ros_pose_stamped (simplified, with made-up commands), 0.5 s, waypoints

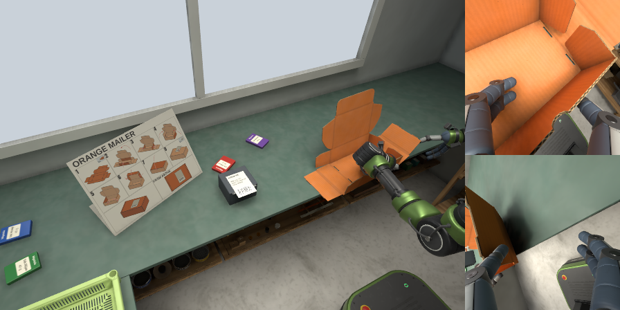R 486 -285 844, 49 42 -76, -32 -73 -61, 111, tips 0 -64 145, 12 64 147, -12 63 147. L 493 -16 833, 34 -48 -81, -64 -75 18, 82, tips 0 51 145, 12 -49 147, -12 -49 145. Base. Camera 7 897 1685, 66 -31 -68, -43 -90 0
right_pose: {position: {x: 0.4860, y: -0.2852, z: 0.8439}, orientation: {x: -0.909, y: 0.236, z: -0.195, w: 0.282}}
right_gripper: {position: 0.1106}
right_thumb: {thumb_x: 0.0000, thumb_y: -0.0639, thumb_z: 0.1454}
right_index: {index_x: 0.0115, index_y: 0.0642, index_z: 0.1469}
right_middle: {middle_x: -0.0115, middle_y: 0.0634, middle_z: 0.1470}
left_pose: {position: {x: 0.4925, y: -0.0158, z: 0.8327}, orientation: {x: 0.901, y: -0.302, z: 0.252, w: 0.183}}
left_gripper: {position: 0.0823}
left_thumb: {thumb_x: 0.0000, thumb_y: 0.0506, thumb_z: 0.1452}
left_index: {index_x: 0.0115, index_y: -0.0488, index_z: 0.1467}
left_middle: {middle_x: -0.0115, middle_y: -0.0489, middle_z: 0.1446}
base: {forward: 0.0000, left: 0.0000, turn_left: 0.000}

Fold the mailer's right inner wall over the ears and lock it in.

right_pose: {position: {x: 0.5220, y: -0.2034, z: 0.9058}, orientation: {x: -0.939, y: 0.131, z: -0.212, w: 0.236}}
right_gripper: {position: 0.1063}
right_thumb: {thumb_x: 0.0000, thumb_y: -0.0608, thumb_z: 0.1457}
right_index: {index_x: 0.0115, index_y: 0.0612, index_z: 0.1469}
right_middle: {middle_x: -0.0115, middle_y: 0.0619, middle_z: 0.1470}
left_pose: {position: {x: 0.4891, y: -0.0164, z: 0.8223}, orientation: {x: 0.904, y: -0.293, z: 0.241, w: 0.198}}
left_gripper: {position: 0.0812}
left_thumb: {thumb_x: 0.0000, thumb_y: 0.0488, thumb_z: 0.1453}
left_index: {index_x: 0.0115, index_y: -0.0485, index_z: 0.1467}
left_middle: {middle_x: -0.0115, middle_y: -0.0486, middle_z: 0.1466}
base: {forward: -0.0001, left: 0.0001, turn_left: 0.000}
